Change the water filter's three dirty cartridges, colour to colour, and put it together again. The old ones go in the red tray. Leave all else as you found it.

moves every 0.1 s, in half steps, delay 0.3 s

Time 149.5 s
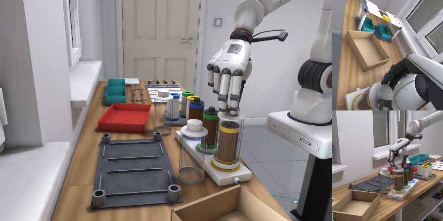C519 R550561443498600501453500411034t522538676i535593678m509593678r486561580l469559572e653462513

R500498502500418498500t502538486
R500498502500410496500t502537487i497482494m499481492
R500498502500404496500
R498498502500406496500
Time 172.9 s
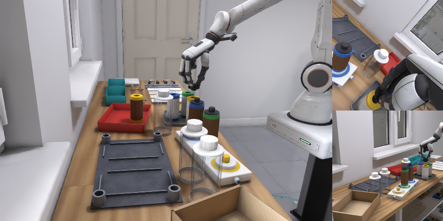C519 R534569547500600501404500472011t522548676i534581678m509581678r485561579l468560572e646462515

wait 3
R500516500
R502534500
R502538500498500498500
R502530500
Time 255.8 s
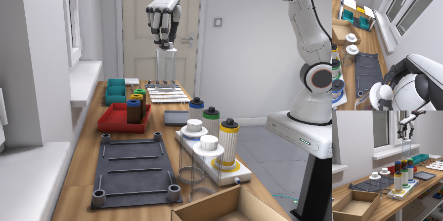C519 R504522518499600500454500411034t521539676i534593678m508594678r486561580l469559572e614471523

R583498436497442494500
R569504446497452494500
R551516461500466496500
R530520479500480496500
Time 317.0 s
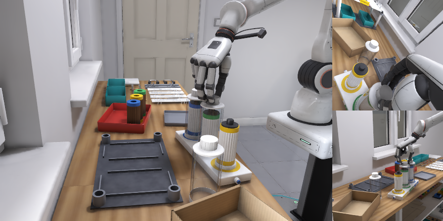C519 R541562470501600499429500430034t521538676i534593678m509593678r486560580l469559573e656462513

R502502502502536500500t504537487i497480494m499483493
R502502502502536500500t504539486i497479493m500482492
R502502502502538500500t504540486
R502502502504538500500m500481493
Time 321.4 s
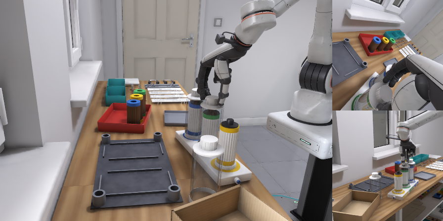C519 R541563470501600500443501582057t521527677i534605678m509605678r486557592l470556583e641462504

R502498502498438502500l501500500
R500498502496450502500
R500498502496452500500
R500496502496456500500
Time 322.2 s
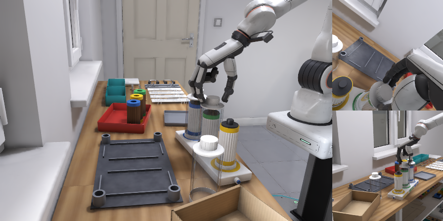C519 R542562470501600501401501488057t521528677i534605678m509605678r486557594l470556585e663462517

R500498500496464498500
R500498500496462498500
R498498500498460500500
R498498502498460500500
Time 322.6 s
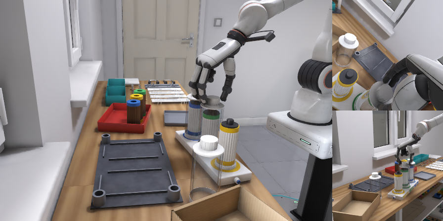C519 R541562470500600501408500462057t521528677i534605678m509605678r486557594l470556585e663462515

R500498502498460498500
R500498500498458498500
R500498500498450498500
R500498502498442498500
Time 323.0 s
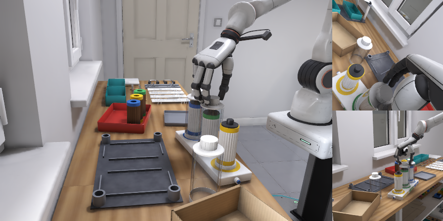C519 R541562470500600501423500436057t521528677i534605678m509605678r486557594l470556585e659462513

R498498502498438498500
R498498500498426498500
R500500502500414498500
R500500502500406498500
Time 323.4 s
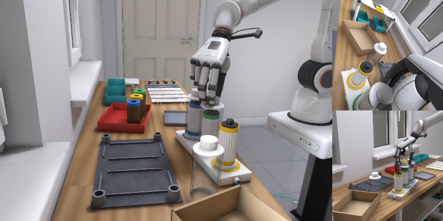C519 R541562470500600501452501412057t521528677i534605678m509605678r486557594l470556585e649462512

R500500502500400496500
R500500502500404496500
R500500500502420496500
R500500500502444496500
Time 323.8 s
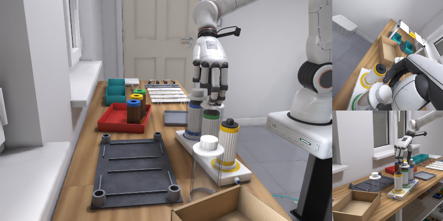C519 R541562470498600500512501401057t521528677i534605678m509605678r486557594l470556585e631464510

R500500502504476496500
R502500502
hold
R502500502500500498500
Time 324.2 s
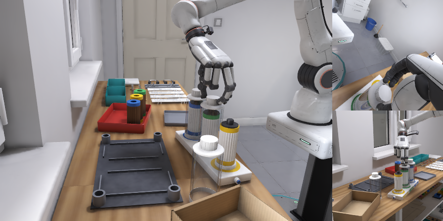C519 R541562470498600499566500425057t521528677i534605678m509605678r486557594l470556585e615470507

hold
hold
R502498502500502500500t500506500i500493500m500494500
Rt500511500i500488500m500488500
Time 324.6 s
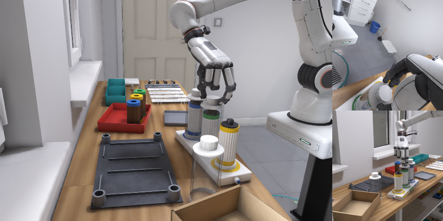C519 R541562470500600500568500427057t521528677i534605678m509605678r486557594l470556585e613470506

R502500502500502500500t500512500i500487500m500487500
Rt500510500i500493500m500494500
R502498502500502500500t500500499i500498499m500499499
R502500502500506500500t502518495i499490497m500491496r500500498l500500498
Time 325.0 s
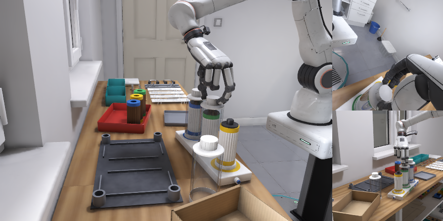C519 R541562470500600500567500426044t521533677i534599679m509599678r486557594l470556585e613470506

R502500502500528500500t504535488i497481494m499483493r500500496l500500496
R502498502500552502500t506547482i496475492m499477490r500500496l501500496
R502498502500574502500t506546482r500500496l501501496
R502498502500590502500t506547481i496474491m499477490r500500496l501501496
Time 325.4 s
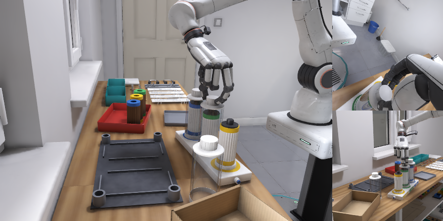C519 R541562470500600500566500425036t521537676i534594678m509594678r486557593l470556584e613470506

R502498502500596502500r500500496
R502500502500596504500t506546482r500501496l500501497
R502500500500588504500t506543484i497476492m500479491r499501496l500501497
R502500500500580504500t505539486i497478493m500480493r499501496l500501497
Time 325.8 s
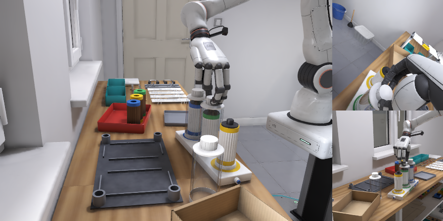C519 R541562470501600501520500402034t520538676i534593678m509593677r486557588l470557579e626465510

R502500500500570504500t505536488i497480494m499482494r499501497l500501497
R502500502500558504500t505534489i497482494m499483494r500502497
R502500502502550502500t505532490i497482495m499484494l500501498
R502502502502548502500t505530491i498483495m500485494r500502499
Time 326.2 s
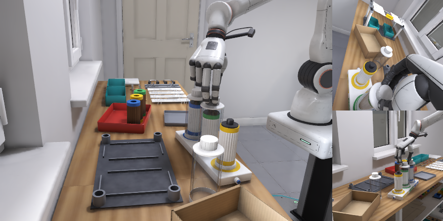C519 R541562470502600500455501411034t520538676i534593678m509593677r486558583l470558575e647462511

R502502502502546502500r499502499
R502502502502540502500t504531490i497482495
R502502502502536500500t505535488i497480494m499483493
R502502502502536500500t505539486i496479493m499481492
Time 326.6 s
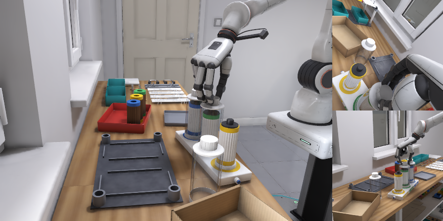C519 R541562470501600499423500436034t521538676i534593678m509593678r486560580l469559572e658462513

R502502502502536500500t505541485i496478493m499480492
R502502502502536500500i496477493
R502502502502538500500
R500502504502538500500
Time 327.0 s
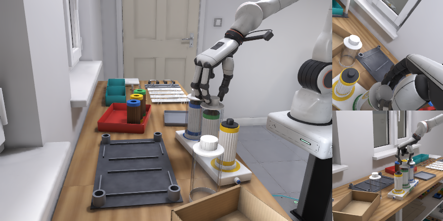C519 R541562470500600499408500461034t521538676i534593678m509593678r485561579l469559572e663462515

R500502504504540500500t505539486i497478493m499481493
R500502504504540500500t505538487i497479493m499482493
R500502504502542500500t504536488i497480494m500483494
R500502504502556498500t504535489i497481494m500484494
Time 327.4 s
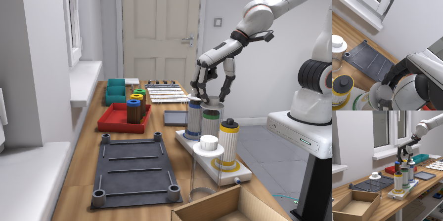C519 R541562470500600499401500488034t521538676i534593678m509593678r485561579l469559572e664463517

R500502504502568498500t504534489
R500502502502578500500t504532490i497482495m499485494
R500502502502590500500i497483495
R500500502502596498500t503531491
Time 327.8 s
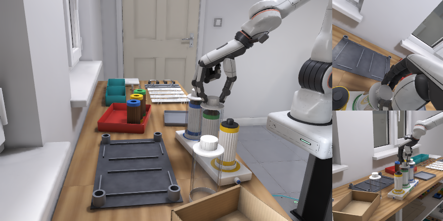C519 R541562470500600499403500523034t522538676i535593678m509593678r485561579l469559572e659462516

R500500502502598496500m499486495
R500500502502596496500
R500500502502596498500
R500500502502598498500t505534490
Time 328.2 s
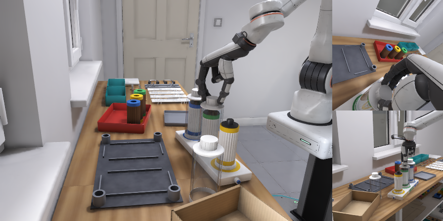C519 R541562470499600499436500577034t521537677i535593678m509593678r485561579l469559572e645462507

R502500502500598496500
R500500502500596496500
R500500502500598498500
R500500502500590498500
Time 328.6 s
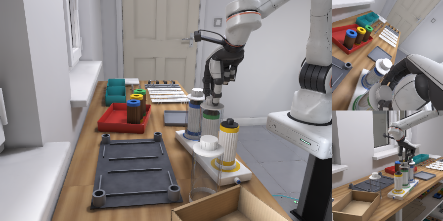C519 R541563470498600500503500600034t520537677i534592678m508592678r485561579l469559572e626467494

R500500502498576498500
R500500502498552498500
R502500502498522498500
Rt506532490
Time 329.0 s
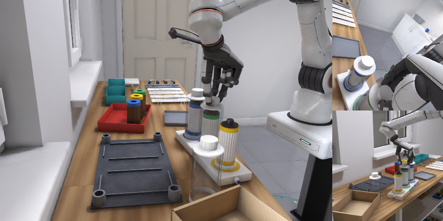C519 R541563470499600501567500574034t520537677i534592678m508593678r485561579l469559572e611474490

hold
hold
R500498502t503517496i498492497m500493497
Rt499500500i500499500m500499500
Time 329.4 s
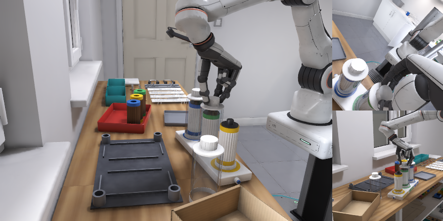C519 R541563470500600501583500556034t520537677i534592678m508593678r485561579l469559572e608476491

Rt500499500i500501500m500501500
R502498502498498500500t500498500i500501500m500501500
R502498500498496500500t501499500i500502500m500502500
R502498500500492500500t501498500i500502500m500502500
R502498502500470500500t501493500i500508500m500509500r500498505l501498505
R502498502498442500500t501492500i500510500m500510500
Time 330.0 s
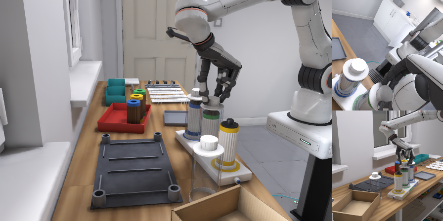C519 R541563470500600500582500557039t520534677i534595678m508595678r485561579l469559572e608476491

R502498502500418500500t501495500i499507500r500498509l501498508
R502498500500404500500m501502500r500498507l501499506
R502498500500396500500t500501500r500499507l500500504
R502496502500396500500r500499504l500500502
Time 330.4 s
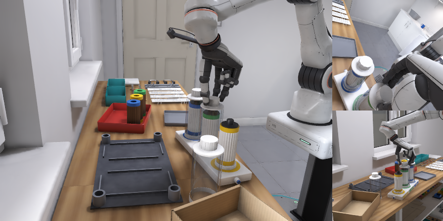C519 R541563470500600499561501579055t521527677i534604678m508604678r486559584l469557577e611474490

R502496502500396502500r500500503l500500502
R502498502500396502500
R504498504500396502500l501499502
R502498502500396502500
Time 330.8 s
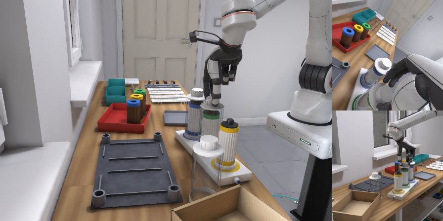C519 R541563470501600500489501599056t521528677i533605678m509605678r486557593l469556582e627467495

R502498502498398500500
R502498502498402500500
R502496504498422502500
R502496504496440502500
